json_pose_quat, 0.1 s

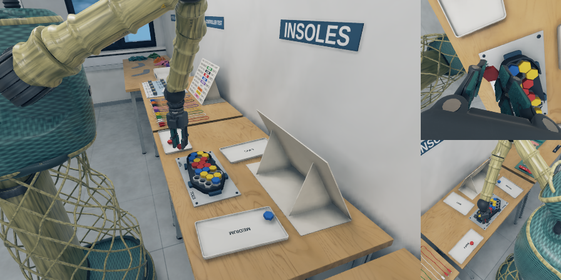R 514 -58 107, 0 -1 -100, 79 -61 0, 29. Base. Camera 329 -1034 641, 28 84 -47, 94 -34 -4
{"arm": {"position": [0.514, -0.058, 0.107], "rotation": [0.002, 0.898, 0.440, -0.003], "gripper": 0.029}, "base": [0.000, 0.000, 0.000]}

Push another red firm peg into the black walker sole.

{"arm": {"position": [0.518, -0.109, 0.107], "rotation": [0.002, 0.920, 0.393, -0.004], "gripper": 0.018}}
